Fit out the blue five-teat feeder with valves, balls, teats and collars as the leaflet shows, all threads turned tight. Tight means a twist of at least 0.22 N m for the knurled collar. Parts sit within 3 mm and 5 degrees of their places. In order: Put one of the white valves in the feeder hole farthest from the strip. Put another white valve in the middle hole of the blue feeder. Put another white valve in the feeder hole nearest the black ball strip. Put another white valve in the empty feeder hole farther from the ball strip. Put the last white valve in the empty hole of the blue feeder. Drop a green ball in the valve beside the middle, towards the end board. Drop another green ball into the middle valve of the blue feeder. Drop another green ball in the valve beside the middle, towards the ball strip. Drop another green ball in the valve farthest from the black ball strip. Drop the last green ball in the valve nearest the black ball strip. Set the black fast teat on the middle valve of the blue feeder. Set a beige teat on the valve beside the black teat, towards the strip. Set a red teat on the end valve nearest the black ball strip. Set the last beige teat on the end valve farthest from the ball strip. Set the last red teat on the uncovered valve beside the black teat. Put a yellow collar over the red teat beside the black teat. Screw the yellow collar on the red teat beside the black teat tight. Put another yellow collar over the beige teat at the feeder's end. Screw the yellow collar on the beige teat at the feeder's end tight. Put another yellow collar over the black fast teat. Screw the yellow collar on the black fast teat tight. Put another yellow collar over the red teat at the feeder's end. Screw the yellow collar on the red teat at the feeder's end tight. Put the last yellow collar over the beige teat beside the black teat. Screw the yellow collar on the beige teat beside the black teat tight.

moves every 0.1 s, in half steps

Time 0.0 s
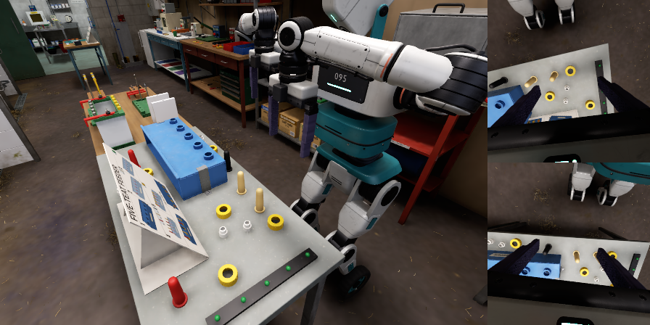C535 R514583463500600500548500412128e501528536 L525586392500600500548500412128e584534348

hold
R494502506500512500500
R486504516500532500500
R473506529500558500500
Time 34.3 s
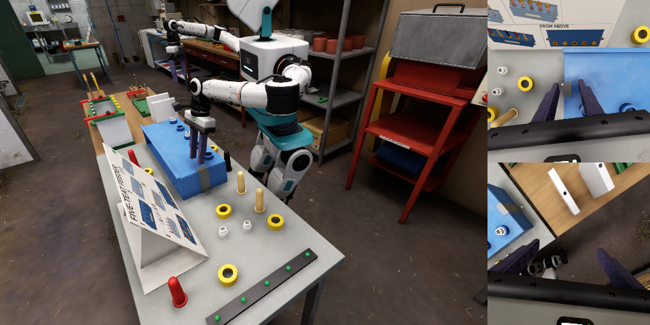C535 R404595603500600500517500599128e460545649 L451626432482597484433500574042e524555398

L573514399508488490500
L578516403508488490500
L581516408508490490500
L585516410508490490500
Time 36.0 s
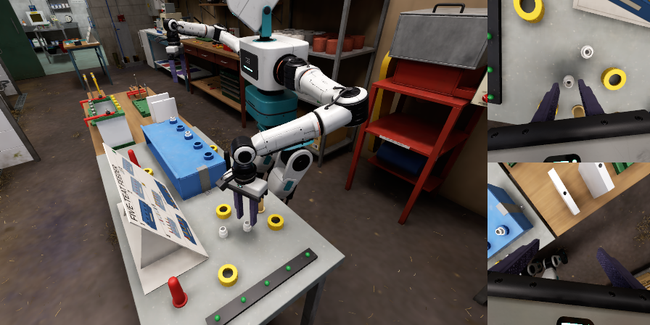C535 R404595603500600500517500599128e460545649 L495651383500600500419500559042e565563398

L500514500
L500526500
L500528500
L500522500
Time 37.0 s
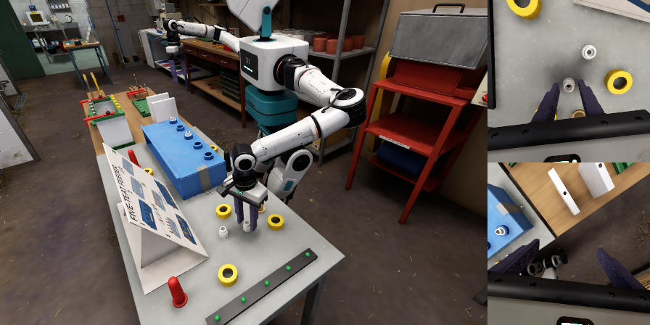C535 R404595603500600500517500599128e460545649 L495657383500600500419500559042e564563398

hold
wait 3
L500500500500500500494
hold
hold
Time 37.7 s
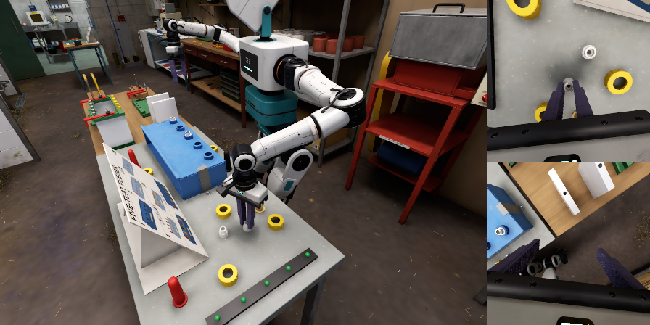C535 R404595603500600500517500599128e460545649 L495657383500600500419500559020e564563398

L498476504
L494452516
L478442547
L462444579
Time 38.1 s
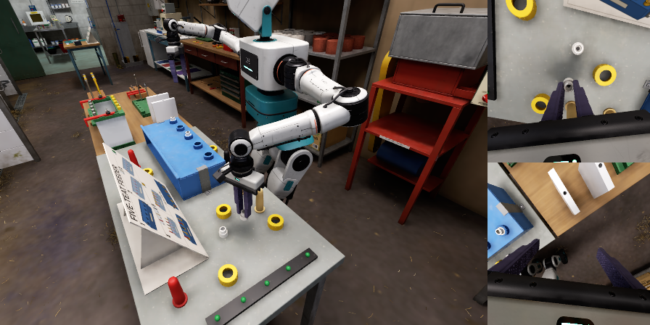C535 R404595603500600500517500599128e460545649 L491647391500600499419500559020e565563398

L457446596
L454446603502500499500
L452446604
L453446601
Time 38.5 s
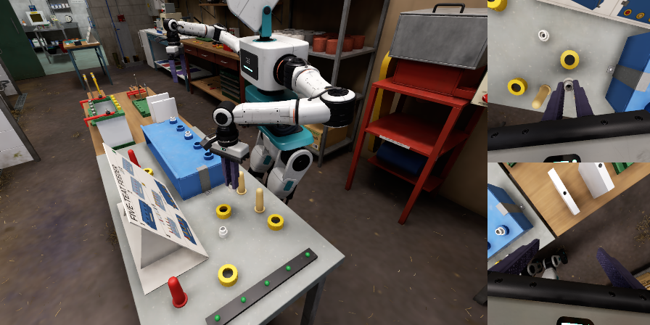C535 R404595603500600500517500599128e460545649 L481635413500600499419501559020e556562396

Re500500500 L453446601e425482493
L454446603
L454444603
L452446604
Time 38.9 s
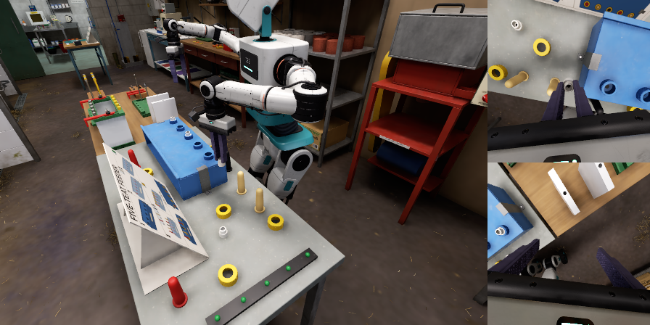C535 R404595603500600500517500599128e460545649 L471623435500600499419501559020e537558396

L451446602
L455452600e400468528
L462478586
L471506566
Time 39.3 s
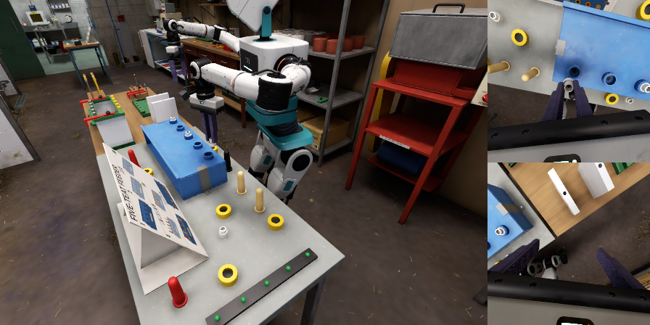C535 R404595603500600500517500599128e460545649 L462616455501600499419501559020e516552401

L483526537
L492532514
L498522501
hold
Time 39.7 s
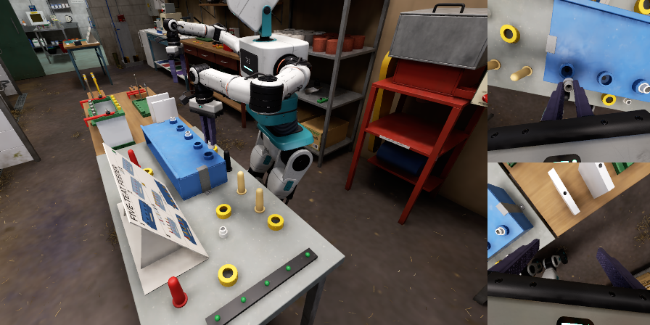C535 R404595603500600500517500599128e460545649 L460621458500600500419500559020e511554403

hold
L500500500
L499500498
L490502485
L483504473
